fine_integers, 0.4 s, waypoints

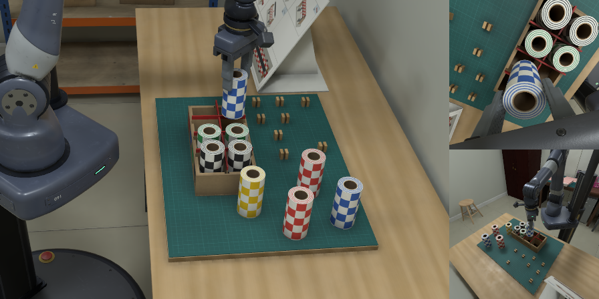R 351 330 1071, 0 0 -100, -2 -100 0, 50. Base. Camera 1031 -662 1861, -44 63 -63, 79 61 6
35134,33012,107118,-31408,238,-61,4971,0,0,0

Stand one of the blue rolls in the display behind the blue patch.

35167,33002,105843,-31416,147,-161,4656,68,-3,9
